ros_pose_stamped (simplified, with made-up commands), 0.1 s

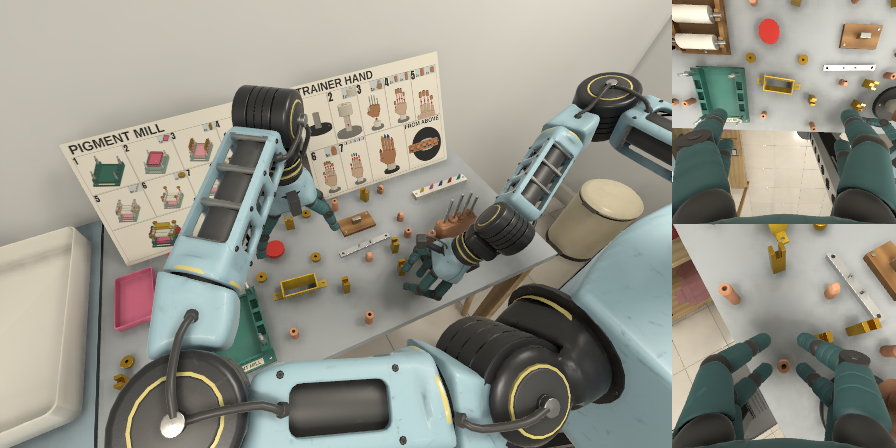R 303 129 58, 26 44 -86, 86 -52 0, 26, tips 18 -21 131, 19 21 131, -19 21 131, -19 -21 131. L 400 340 236, 0 0 -100, 0 -100 0, 112, tips 19 66 131, 19 -66 131, -19 -66 131, -19 66 131. Base. Camera 60 401 676, 57 -23 -79, -41 -91 -3
right_pose: {position: {x: 0.3035, y: 0.1291, z: 0.0575}, orientation: {x: -0.839, y: -0.475, z: -0.230, w: 0.129}}
right_gripper: {position: 0.0257}
right_thumb: {thumb_x: 0.0184, thumb_y: -0.0208, thumb_z: 0.1313}
right_index: {index_x: 0.0186, index_y: 0.0211, index_z: 0.1313}
right_middle: {middle_x: -0.0186, middle_y: 0.0213, middle_z: 0.1308}
right_ring: {ring_x: -0.0186, ring_y: -0.0210, ring_z: 0.1310}
left_pose: {position: {x: 0.4004, y: 0.3399, z: 0.2359}, orientation: {x: 1.000, y: 0.000, z: -0.001, w: 0.000}}
left_gripper: {position: 0.1117}
left_thumb: {thumb_x: 0.0186, thumb_y: 0.0661, thumb_z: 0.1310}
left_index: {index_x: 0.0186, index_y: -0.0661, index_z: 0.1311}
left_middle: {middle_x: -0.0186, middle_y: -0.0661, middle_z: 0.1310}
left_ring: {ring_x: -0.0186, ring_y: 0.0661, ring_z: 0.1310}
base: {forward: 0.0000, left: 0.0000, turn_left: 0.000}

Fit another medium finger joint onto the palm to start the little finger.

right_pose: {position: {x: 0.3036, y: 0.1297, z: 0.0401}, orientation: {x: -0.838, y: -0.474, z: -0.234, w: 0.133}}
right_gripper: {position: 0.0258}
right_index: {index_x: 0.0186, index_y: 0.0212, index_z: 0.1312}
right_middle: {middle_x: -0.0186, middle_y: 0.0209, middle_z: 0.1308}
right_ring: {ring_x: -0.0186, ring_y: -0.0203, ring_z: 0.1309}
left_pose: {position: {x: 0.4005, y: 0.3400, z: 0.2358}, orientation: {x: 1.000, y: 0.000, z: -0.001, w: 0.000}}
base: {forward: 0.0001, left: -0.0001, turn_left: 0.000}
